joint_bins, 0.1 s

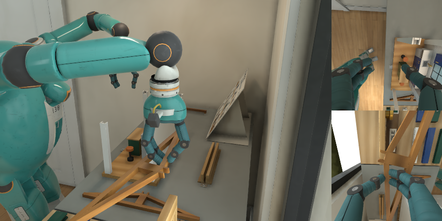R joints 96 74 -85 44 -76 96 10, 518 -550 267, 1 0 -100, -94 33 0, 5, tips 0 -11 144, 12 11 146, -12 11 147. L joints 109 64 -87 112 -72 82 43, 406 153 244, 2 0 -100, 91 -41 2, 65, tips 0 42 146, 12 -41 146, -12 -41 147. Torso joints 489. Base. Camera 463 -1097 584, 9 93 -35, 99 -11 -1

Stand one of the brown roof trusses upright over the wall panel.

128 129 128 129 128 128 128 0 128 128 128 128 128 128 128 128 128 128 128 128 128 128 128 128 134 128 128 128 128 128 128 128 128 128 128 128 128 128
